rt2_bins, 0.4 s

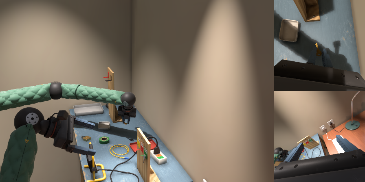R 509 -550 387, 88 -16 -44, -32 -89 -32, 110. L 964 90 71, 13 41 -90, 87 -49 -9, 19. Base. Camera 236 -1358 863, 46 82 -34, 88 -48 1

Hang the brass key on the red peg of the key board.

0 129 128 128 128 128 128 0 109 101 155 127 156 27 219 128 128 128
